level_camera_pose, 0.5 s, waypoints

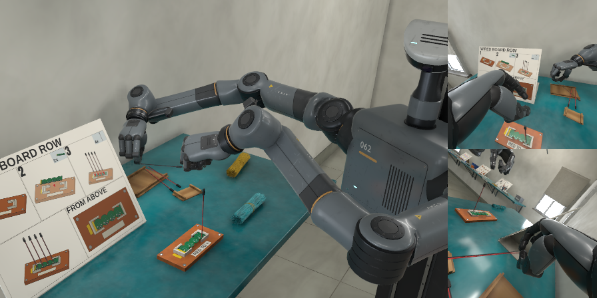R -215 658 1278, 4 92 -39, -16 -38 -91, 0, tips 17 37 108, 24 51 109, 6 44 66, -13 41 59. L -36 532 1061, -11 83 55, 99 7 9, 6, tips 17 -31 124, 25 -62 125, 6 -44 74, -13 -40 66. Camera 764, 2 42 91, 100 -5 0
R446665569504592461484462409000t500500500i500500500m500500500r500500500 L491633515489583555599507509006t500500500i500500500m500500500r500500500

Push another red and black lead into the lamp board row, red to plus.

R448649565491559420468422446000t501504498i500497498 L485617518458544579590528533006
